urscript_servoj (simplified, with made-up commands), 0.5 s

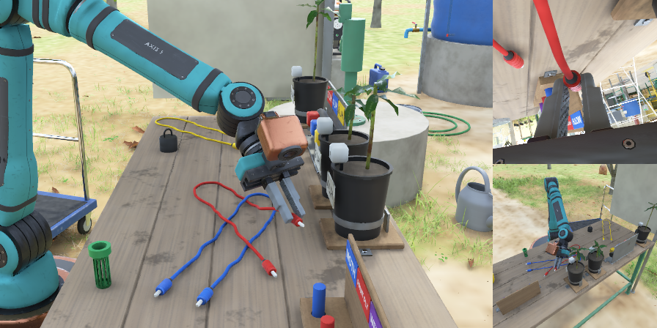R joints 22 5 112 -54 34 84, 712 -370 79, 39 -64 -66, 89 43 11, 14. Camera 613 -1231 495, 2 94 -35, 100 -2 -1
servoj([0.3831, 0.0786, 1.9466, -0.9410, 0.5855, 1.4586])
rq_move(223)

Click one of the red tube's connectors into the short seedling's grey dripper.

servoj([0.3991, -0.0192, 1.9935, -0.7269, 0.4646, 1.0710])
rq_move(255)
